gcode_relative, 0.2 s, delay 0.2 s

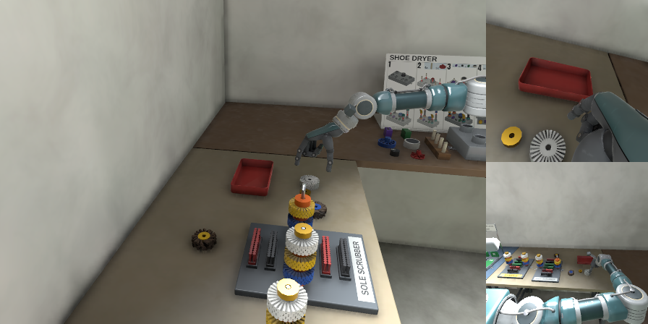R 559 -456 65, 11 36 -93, 96 -29 0, 56, tips 15 -2 125, 15 95 126, 7 43 74, -10 40 66, -21 39 59. Base. Camera 649 488 538, 12 -88 -45, -99 -13 1

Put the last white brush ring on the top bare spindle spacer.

G91 G1 X2.2 Y4.8 Z-16.8 A0.0 B0.0 C0.0 S49.1
